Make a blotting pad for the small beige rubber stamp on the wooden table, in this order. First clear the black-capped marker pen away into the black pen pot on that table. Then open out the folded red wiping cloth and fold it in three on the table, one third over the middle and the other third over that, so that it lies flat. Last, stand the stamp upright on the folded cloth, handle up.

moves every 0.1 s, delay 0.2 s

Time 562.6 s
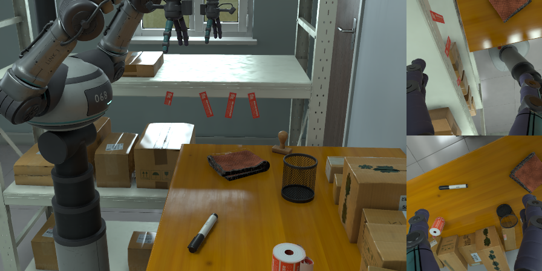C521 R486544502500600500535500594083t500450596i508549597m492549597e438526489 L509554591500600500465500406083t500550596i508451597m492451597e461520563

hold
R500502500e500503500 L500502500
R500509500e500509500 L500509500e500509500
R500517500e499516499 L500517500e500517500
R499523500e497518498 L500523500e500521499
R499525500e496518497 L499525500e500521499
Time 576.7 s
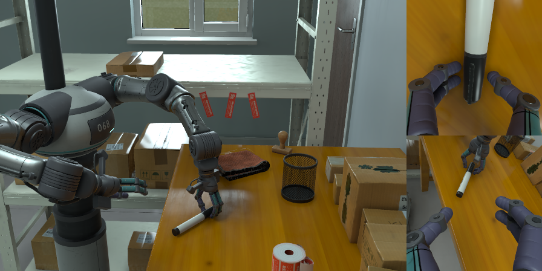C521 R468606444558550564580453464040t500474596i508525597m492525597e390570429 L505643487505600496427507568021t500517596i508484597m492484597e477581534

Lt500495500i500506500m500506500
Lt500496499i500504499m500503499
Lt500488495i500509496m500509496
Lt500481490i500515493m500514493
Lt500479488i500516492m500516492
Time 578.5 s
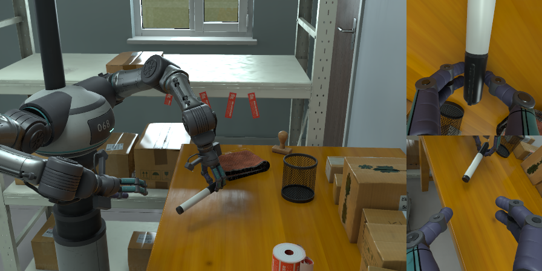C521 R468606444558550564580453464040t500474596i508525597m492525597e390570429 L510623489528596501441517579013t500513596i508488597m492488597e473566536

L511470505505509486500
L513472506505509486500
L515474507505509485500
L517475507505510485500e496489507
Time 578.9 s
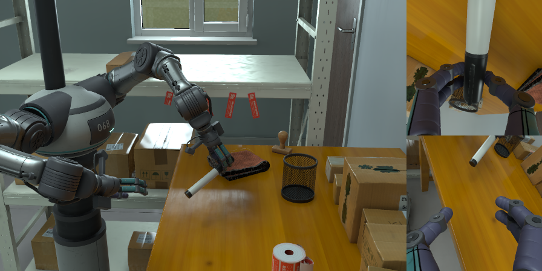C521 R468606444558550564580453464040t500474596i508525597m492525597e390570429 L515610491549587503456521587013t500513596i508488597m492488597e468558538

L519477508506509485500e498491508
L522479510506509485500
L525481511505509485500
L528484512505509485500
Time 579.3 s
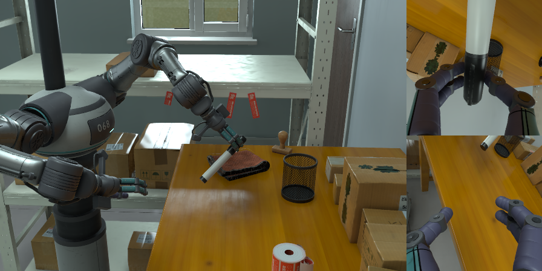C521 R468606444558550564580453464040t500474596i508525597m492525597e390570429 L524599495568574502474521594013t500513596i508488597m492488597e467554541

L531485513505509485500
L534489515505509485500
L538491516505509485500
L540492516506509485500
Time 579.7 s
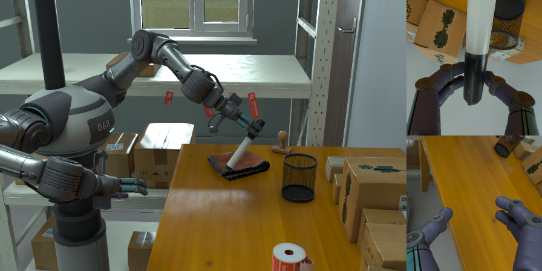C521 R468606444558550564580453464040t500474596i508525597m492525597e390570429 L539592501584554496494517598013t500513596i508488597m492488597e468553544

L540492516506509485500
L540493517505509486500
L538494517505509486500e518518509
L531495513504507488500
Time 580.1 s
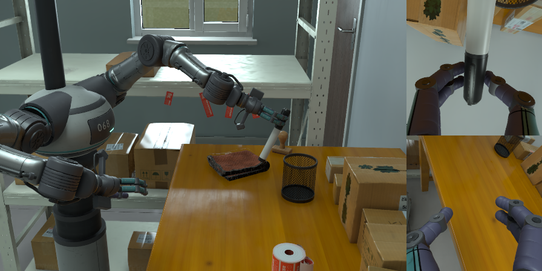C521 R468606444558550564580453464040t500474596i508525597m492525597e390570429 L556588508593536487510508599013t500513596i508488597m492488597e474558546

L522496510503505492500
L512497505502503496500
hold
hold
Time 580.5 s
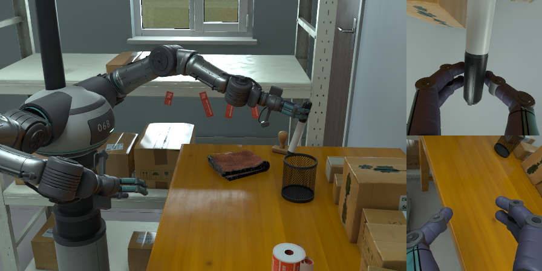C521 R468606444558550564580453464040t500474596i508525597m492525597e390570429 L566587512595525481519502598013t500513596i508488597m492488597e479564548

hold
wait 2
L500498500
hold
hold
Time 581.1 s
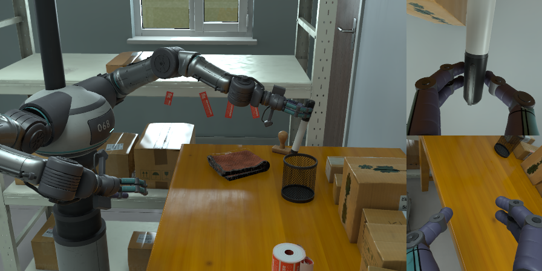C521 R468606444558550564580453464040t500474596i508525597m492525597e390570429 L566586512595525481519501598013t500513596i508488597m492488597e479564548

L499500500499500500500
hold
L500502500
L500512500
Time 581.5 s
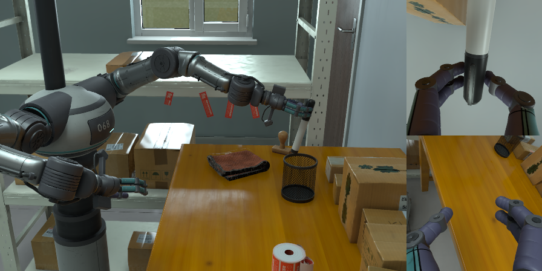C521 R468606444558550564580453464040t500474596i508525597m492525597e390570429 L566586512595524481519502598013t500513596i508488597m492488597e479564548

L498523501
L497533501
L497539501
L498540500
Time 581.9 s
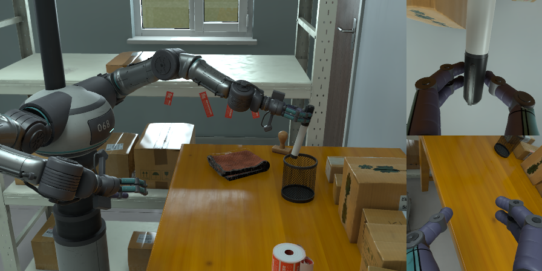C521 R468606444558550564580453464040t500474596i508525597m492525597e390570429 L566593512595524481519502598013t500513596i508488597m492488597e480567548

L498538500
L498530501
L498522501
L499516500
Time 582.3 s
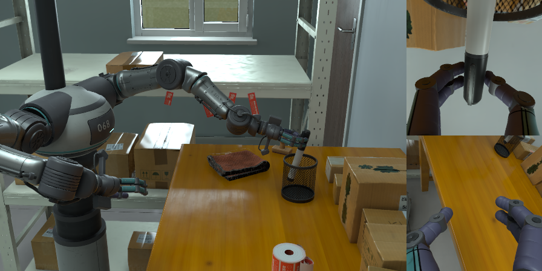C521 R468606444558550564580453464040t500474596i508525597m492525597e390570429 L565611512595524481519502598013t500513596i508488597m492488597e483575548

L500512500t500485493i500514494m500513495
L500506500t500495499i500505499m500504499
Lt500501500i500499500m500499500
hold
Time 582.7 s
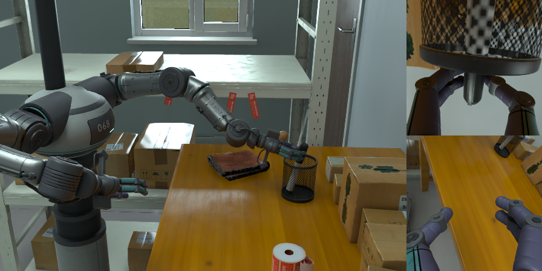C521 R468606444558550564580453464040t500474596i508525597m492525597e390570429 L565616512595524481519502598014t500513596i508488597m492488597e484578548

Li500499500m500499500
Lt500500499i500499500m500499500
Lt500502500i500497500m500497500
Lt500507500i500493500m500494500
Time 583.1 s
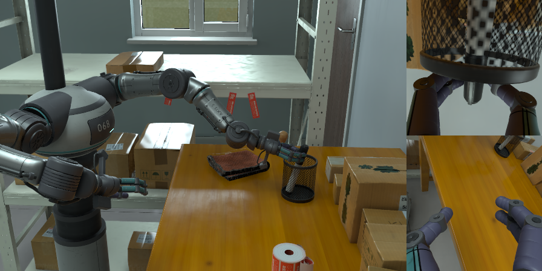C521 R468606444558550564580453464040t500474596i508525597m492525597e390570429 L565616512595524481519502598017t500515596i508486597m492486597e484578548

Lt500509500i500492500m500492500
Lt500506500m500494500
hold
Li500499499
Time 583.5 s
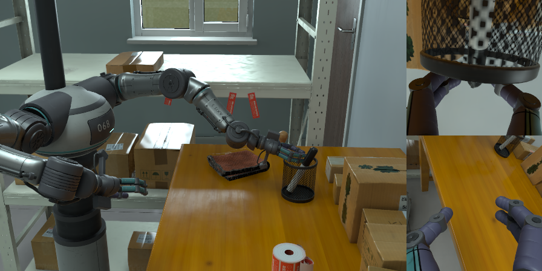C521 R468606444558550564580453464040t500474596i508525597m492525597e390570429 L565616512595524481519502598030t500521596i508480597m492480597e484578548

hold
hold
L488493503
L475487506499499500500
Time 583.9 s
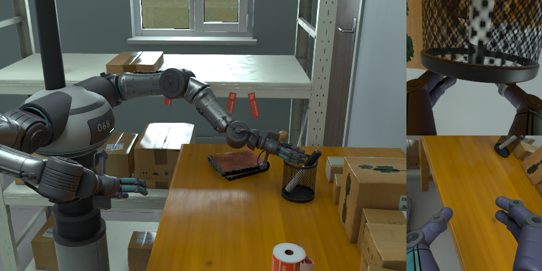C521 R468606444558550564580453464040t500474596i508525597m492525597e390570429 L565616512595524481519502598033t500523596i508478597m492478597e484578548

L471489508495495501500
L473495509491490503500
L478500509488487505500
L482503509487487505500
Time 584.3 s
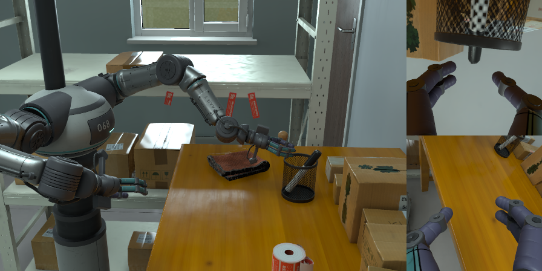C521 R467606444558550564580453464040t500474596i508525597m492525597e390570429 L555613515596525485514507599033t500523596i508478596m492478597e481566550

L485505508487486505500
L486505508487486505500
L486505508487487504500
L486505508487487504500
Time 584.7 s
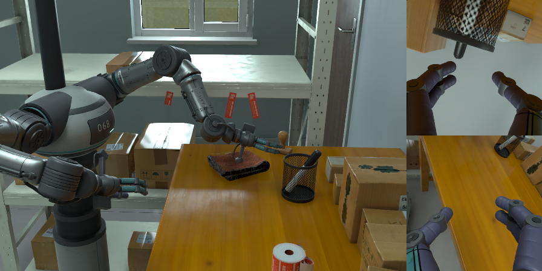C521 R468606444558550564580453464040t500474596i508525597m492525597e390570429 L548614518595530499493526596033t500523596i508478596m492478597e480564550

L486505508487486505500
L486505508487486505500
L487505509487487505500e502499507
L487505508487487505500e503500508
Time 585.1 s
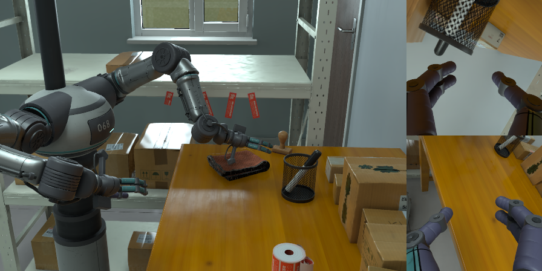C521 R468606444558550564580453464040t500474596i508525597m492525597e390570429 L541617522592537511472543586033t500523596i508478596m492478597e480562552

L486505508487486504500
L486505508487486504500
L487505509487486505500
L487505509487487505500
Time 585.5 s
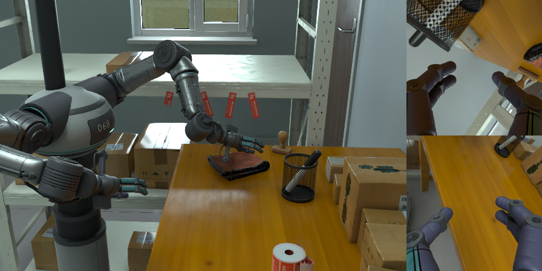C521 R468606444558550564580453464040t500474596i508525597m492525597e390570429 L535619526586547521453556568033t500523596i508478596m492478597e481562554

L487506508487487504500
L487506508487487504500t500498500i500501500m500502500
L487507509487486505500t500499500m500501500
L487507509487486505500t500493499i500505500m500505499
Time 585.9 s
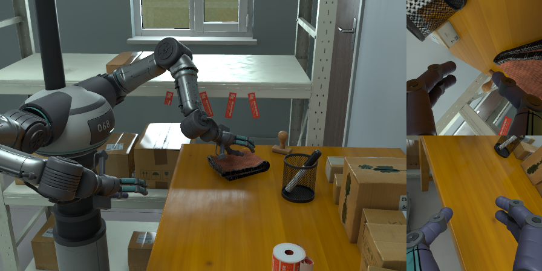C521 R468606444558550564580453464040t500474596i508525597m492525597e390570429 L530622529577557527437563545033t500523596i508478596m492478597e481561558

L488507509487487505500t500499500i500501500m500502500
L488507509487487505500t500499500i500501500
L488508508487486505500t500492498i500507499m500507499e504503514
L488509508487486504500t500499500i500501500m500501500e505505515
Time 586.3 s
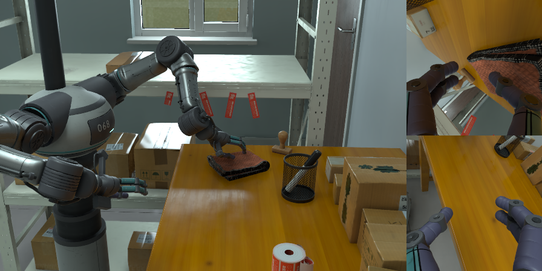C521 R468606444558550564580453464040t500474596i508525597m492525597e390570429 L524625533567568530426565519027t500519596i508480596m492481597e482561562

L489509509487487504500t500501500
L489509509487487505500t500504501
L489509509487487505500
L489509509487487504500
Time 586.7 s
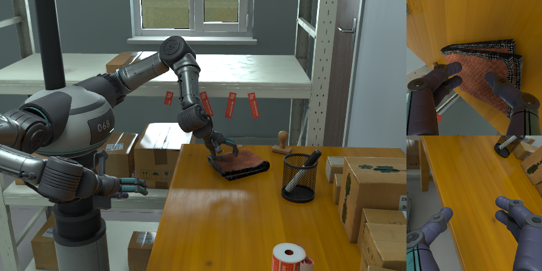C521 R468606444558550564580453464040t500474596i508525597m492525597e390570429 L518630537555579527421559487025t500518596i508482596m492483597e484563569

L491507507489488504500
L493505505492491503500
L496503503495495502500
hold
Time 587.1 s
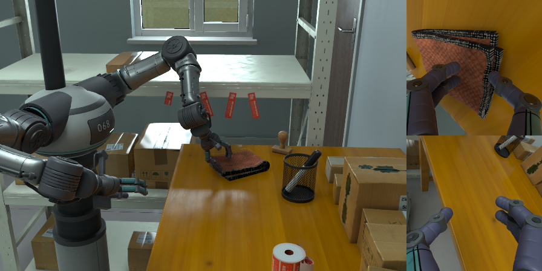C521 R468606444558550564580453464040t500474596i508525597m492525597e390570429 L514633540546586522422551464026t500519596i508482596m492482597e484564575

L500500501500500500500
hold
R501500502
R504504511503501501500
R508508522506502501500 L500501501
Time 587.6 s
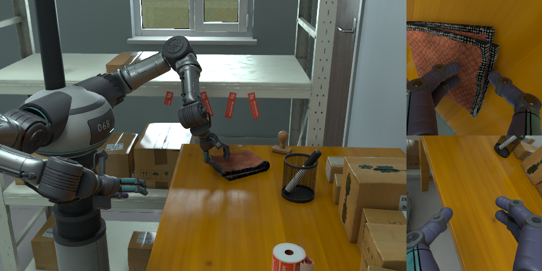C521 R468606444558550564580453464040t500474596i508525597m492525597e390570429 L514633541545587522422550462026t500519596i508482596m492482597e484564576

R512512533510503502500
R516515540512504503500 L500501501
R517517544512505503500 L500502501
R517517544512505502500 L500502502
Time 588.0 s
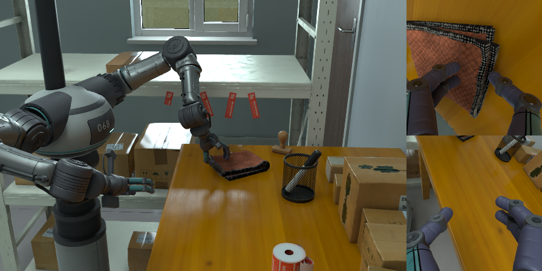C521 R472610455559545567580459457040t500474596i508525597m492525597e396572428 L514634541545587522422550463026t500519596i508482596m492482597e484564576

R517517544513504502500 L500501502
R517517545513504503500 L501501502
R517517545513505503500
R517517545513505502500 L500501501
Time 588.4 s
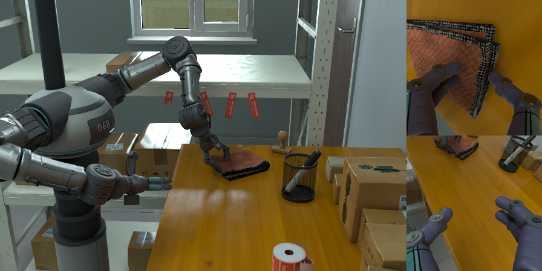C521 R479617474562534570578471445040t500474596i508525597m492525597e407580427 L514634542545587522422550463026t500519596i508482596m492482597e484564576

R516516543512504502500 L500501501
R515516542512504503500 L500502501
R516515541512504503500 L500501501
R516515539512505502500 L500501501
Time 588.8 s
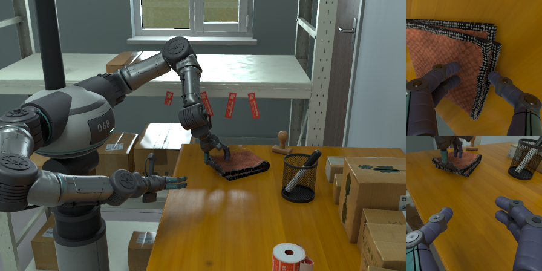C521 R487624493566524571575485436040t500474596i508525597m492525597e419601430 L514635542545587522422550463026t500519596i508482596m492482597e485565576

R512512532510504502500
R508508523507503501500
R505504513504501500500
hold
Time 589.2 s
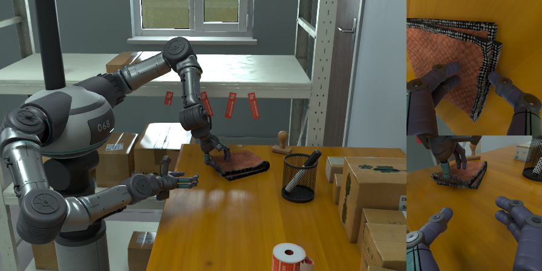C521 R493630508569516571572498430040t500474596i508525597m492525597e424620440 L514636543545587522422550463026t500519596i508482596m492482597e485565576

hold
hold
L501506502
L503511504
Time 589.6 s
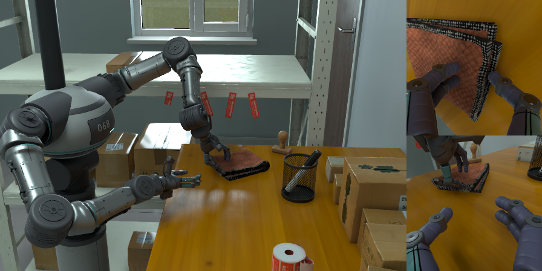C521 R494631510570514571571500430040t500474596i508525597m492525597e425621441 L514636542545587522422550463026t500519596i508482596m492482597e485565576

L507508505
L509502506
L510497506
L511494506
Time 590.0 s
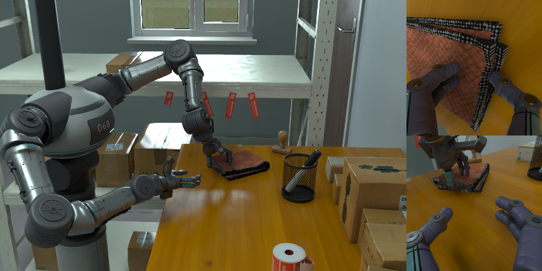C521 R494631510569514571571500430040t500474596i508525597m492525597e425621441 L517639545545587522422550463026t500519596i508482596m492482597e485567577

L510493507
L509492507
L506495504
L502498501
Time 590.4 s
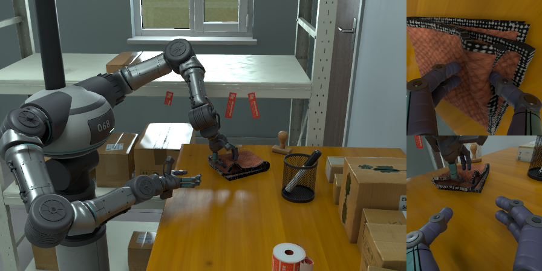C521 R494631510569514571571500430040t500474596i508525597m492525597e425621441 L521636547545587522422550463026t500519596i508482596m492482597e485566580

hold
hold
L490500494e500500499
L481500489e500499495
L479502488
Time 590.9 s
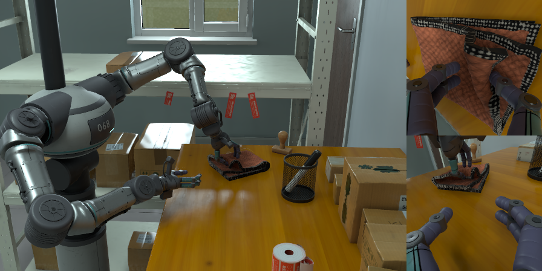C521 R494631510569514571571500430040t500474596i508525597m492525597e425621441 L521636547545587522422550463026t500519596i508482596m492482597e485566579

L483504491
L490504495
hold
hold
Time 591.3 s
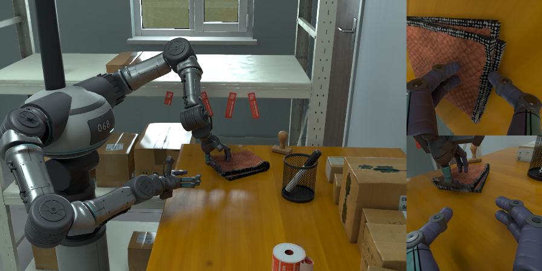C521 R494631510569514571571500430040t500474596i508525597m492525597e425621441 L514637543545587522422550463026t500519596i508482596m492482597e485565576

hold
L502502501
L504504502
L504506502
L503506501
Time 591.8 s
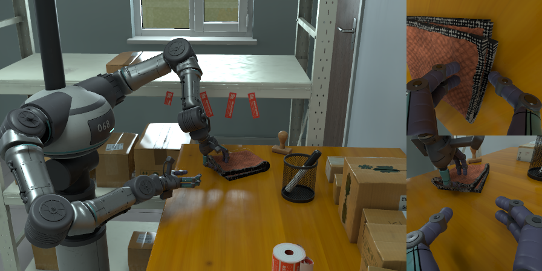C521 R494631510569514571571500430040t500474596i508525597m492525597e425621441 L514638543545587522422550463026t500519596i508482596m492482597e485566576

L503504501
L503500502
L504498502
L504496502
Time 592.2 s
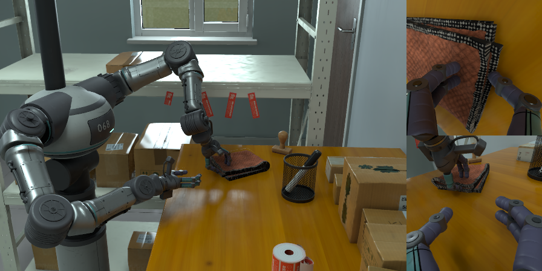C521 R494631510569514571571500430040t500474596i508525597m492525597e425621441 L516640544545587522422550463026t500519596i508482596m492482597e486567576

L504493503
L504490504
L505490504
L507491505
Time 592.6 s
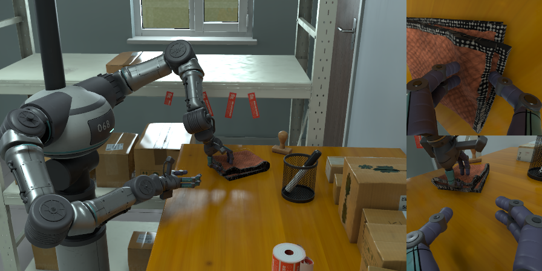C521 R494631510569514571571500430040t500474596i508525597m492525597e425621441 L517637545545587522422550463026t500519596i508482596m492482597e485566578

L510495506
L510498507
L506500505
L502500501
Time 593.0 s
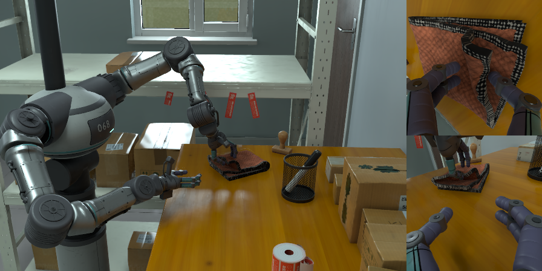C521 R494631510569514571571500430040t500474596i508525597m492525597e425621441 L521635547545587522422550463026t500519596i508482596m492482597e484565580

hold
hold
hold
Lt500497500i500502500m500503500
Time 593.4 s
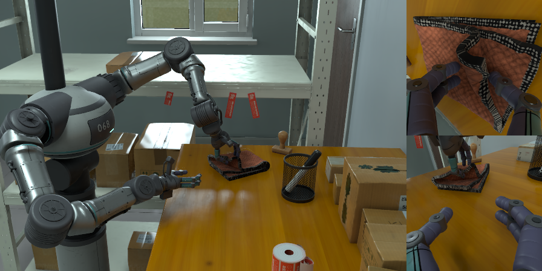C521 R494631510569514571571500430040t500474596i508525597m492525597e425621441 L522635548545587522422550463026t500519596i508482596m492482597e484566580

Lt500495500i500504500m500505500
Lm500505500
Lt500495500i500504500m500505500
Lt500495500i500504500m500505500
Lt500495500i500504500m500505500
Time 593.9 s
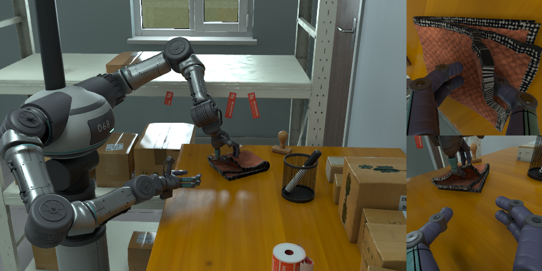C521 R494631510569514571571500430040t500474596i508525597m492525597e425621441 L522635548545587522422550463017t500514596i508485596m492487597e484566580

Lt500495500i500504500m500505500
Lt500495500i500504500m500505500
Lt500495500i500504500m500505500
Lt500495500i500504500m500505500
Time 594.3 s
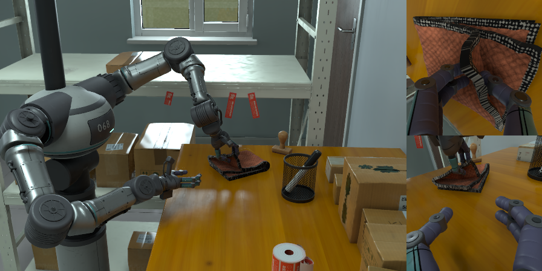C521 R494631510569514571571500430040t500474596i508525597m492525597e425621441 L522635548545587522422550463006t500508596i508489596m492492597e484566580

Lt500495500i500504500m500506500
Lt500495500i500504500m500506500
Lt500494499i500505500m500507499
Lt500493499i500505500m500508498
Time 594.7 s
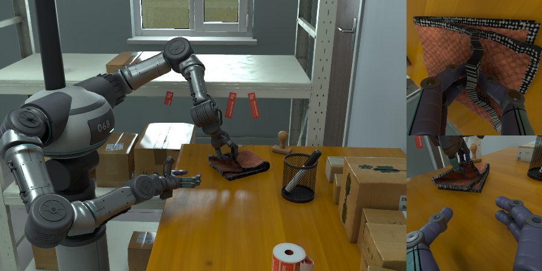C521 R494631510569514571571500430040t500474596i508525597m492525597e425621441 L522635548545587522422550463000t500505597i508493597m492495598e484566580

Lt500497499i500506500
Li500507499m500506497
Li500508499
Lt500491496i500505497m500509496
Lt500486493i500508495m500512495
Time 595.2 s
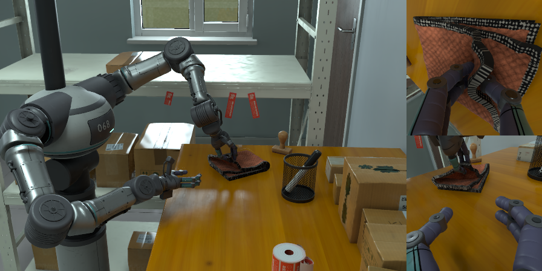C521 R494631510569514571571500430040t500474596i508525597m492525597e425621441 L522635548545587522422550463000t500506598i508496598m492496599e484566580

Lt500481490i500511493m500515493
hold
hold
R499499502500501500500 L500498500
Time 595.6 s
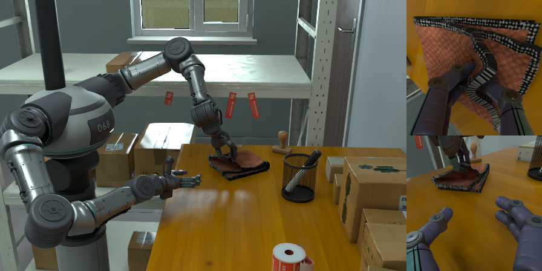C521 R494631510569514571571500430040t500474596i508525597m492525597e425621441 L522635548545587522422550463000t500504597i508496598m492497599e484566580

R498496508500506500500 L500487500497501499500
R498492513500511500500 L499475499494502498500
R498489516500515500500e493535531 L499466499491503498500e489489523
R498487517500517500500e495535538 L499461499490503498500e487490526
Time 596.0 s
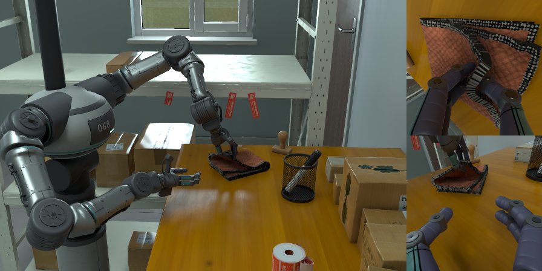C521 R493629513575514565565500424040t500474596i508525597m492525597e423627445 L522629547546587517422549462000t500504597i508496598m492497599e482563583

R497487518500517500500e499529541 L499459499489503498500
R497487517500517500500e502523542 L498459497489504497500
R498489514500515500500e503516538 L498459497490503497500
R498491511500511500500e502510530 L498459496490503498500
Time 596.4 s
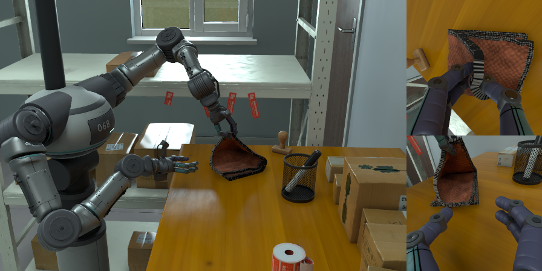C521 R492623521590514541542500409040t500474596i508525597m492525597e422640462 L521610546551586499422545458000t500504597i508496598m492497599e476559594

R499495507500506500500e501504517 L498459495489503498500t500484491
Re501501506 L498459494489503497500
L498460493490503497500
L498460492490503498500
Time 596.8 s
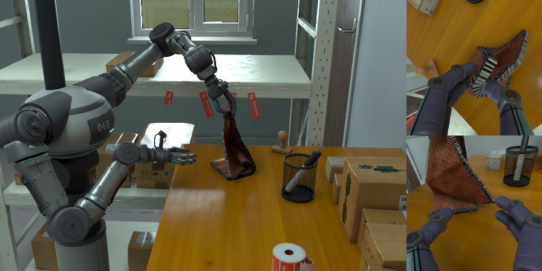C521 R492621523593514534534500406040t500474596i508525597m492525597e423643470 L520592544553583483421541454000t500504597i508496598m492497599e471556599

L497460491489504498500
L496460490489504497500
L496461490490503497500
L497463490490503498500
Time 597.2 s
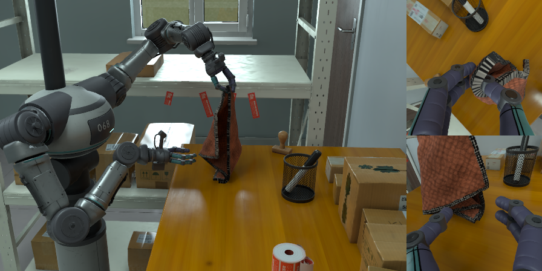C521 R492621523593514534535500406040t500474596i508525597m492525597e423643470 L519577540555578469420537453000t500504597i508496598m492497599e468553600

L498470492492502498500
L498478494494502499500e501499498
L498488497497501499500
hold
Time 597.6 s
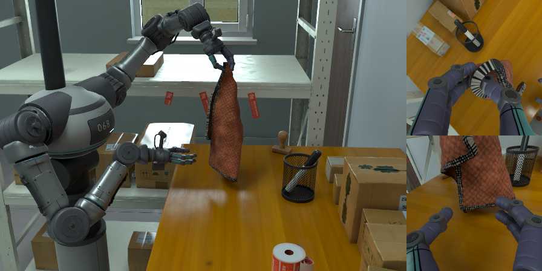C521 R492621523593514534535500406040t500474596i508525597m492525597e423643470 L518563536555572458419533451000t500504597i508496598m492497599e467551599

L500500500
hold
hold
hold
